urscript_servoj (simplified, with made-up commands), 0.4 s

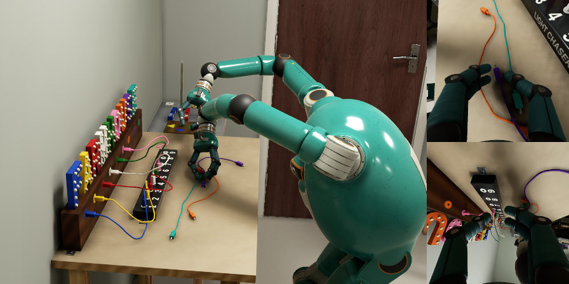R joints 99 96 -71 97 140 -56 -167, 557 -266 975, 26 69 -67, -96 13 -23, 22, tips 0 -20 146, 12 19 146, -12 19 147. L joints 139 0 -116 53 -62 107 44, 476 -29 887, -1 71 -71, 91 -29 -29, 22, tips 0 20 145, 12 -19 147, -12 -19 147. Torso joints 384. Base. Camera 308 1719 1744, 7 -92 -39, -100 -9 3
right: servoj([1.7256, 1.6779, -1.2404, 1.6893, 2.4503, -0.9737, -2.9127])
right: rq_move(210)
right: set_thumb([0.000, -0.020, 0.146])
right: set_index([0.012, 0.019, 0.146])
right: set_middle([-0.012, 0.019, 0.147])
left: servoj([2.4242, 0.0063, -2.0220, 0.9294, -1.0864, 1.8760, 0.7685])
left: rq_move(210)
left: set_thumb([0.000, 0.020, 0.145])
left: set_index([0.012, -0.019, 0.147])
left: set_middle([-0.012, -0.019, 0.147])
set_torso([0.384])
set_base([0.000, 0.000, 0.0000])

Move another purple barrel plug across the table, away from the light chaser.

right: set_index([0.012, 0.020, 0.147])
left: servoj([2.3997, 0.0031, -2.0304, 0.9558, -1.0987, 1.8451, 0.7906])
left: rq_move(209)
left: set_middle([-0.012, -0.020, 0.147])
set_base([0.000, 0.000, 0.0001])
